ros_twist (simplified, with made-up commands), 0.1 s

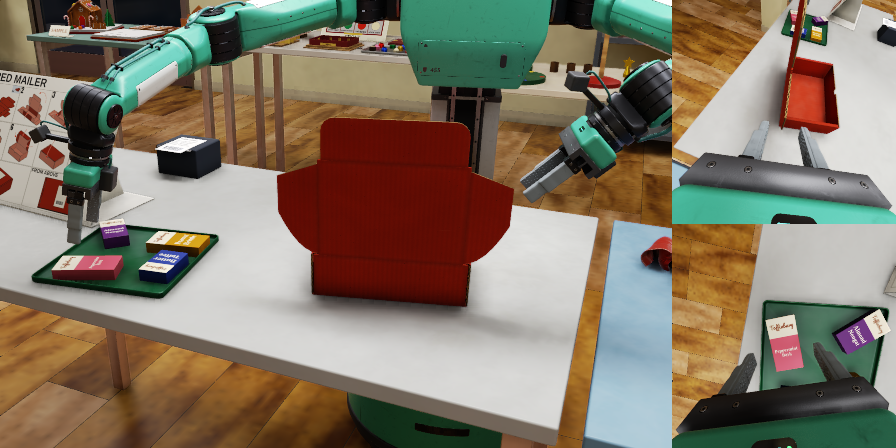R 733 -643 97, 4 -21 -98, -98 -18 0, 84. L 726 97 216, 0 -72 -70, -100 -1 1, 44. Base. Camera 1733 -21 567, -91 -16 -39, -18 98 0

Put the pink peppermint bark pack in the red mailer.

right_twist: {linear: {x: -0.004, y: 0.000, z: -0.027}, angular: {x: 0.01, y: -0.02, z: -0.05}}
right_gripper: {position: 0.084}
left_twist: {linear: {x: 0.000, y: 0.000, z: 0.000}, angular: {x: 0.00, y: 0.00, z: 0.00}}
left_gripper: {position: 0.044}
cmd_vel: {linear: {x: 0.000, y: 0.000}, angular: {z: 0.00}}
